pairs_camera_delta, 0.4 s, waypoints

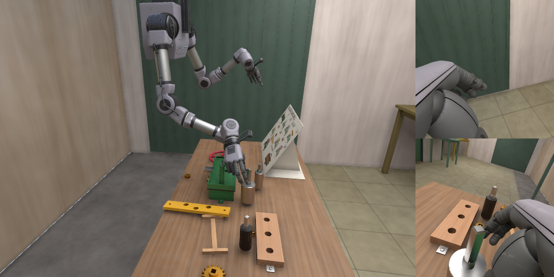R 149 155 1009, 33 94 10, -23 19 -95, 66, tips 15 6 124, 24 87 126, 5 87 125, -11 40 66, -27 38 60. L 362 -383 1700, 51 79 34, -10 44 -89, 96, tips 15 12 123, 26 -105 124, 5 -106 125, -16 -106 122, -40 -102 103. Base. Camera 1429, 0 -93 -36

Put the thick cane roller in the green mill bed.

R: position x=+15 y=+41 z=+7 rotation rx=+0.0 ry=+0.0 rz=+0.0 grip=-9 thumb thumb_x=+0 thumb_y=+6 thumb_z=+0 index index_x=+0 index_y=-4 index_z=+0 middle middle_x=+0 middle_y=-6 middle_z=+0 ring ring_x=+0 ring_y=+0 ring_z=+0 little little_x=+0 little_y=+0 little_z=+0 | L: position x=+0 y=+0 z=+0 | base forward=+0 left=+0 turn_left=+0.0
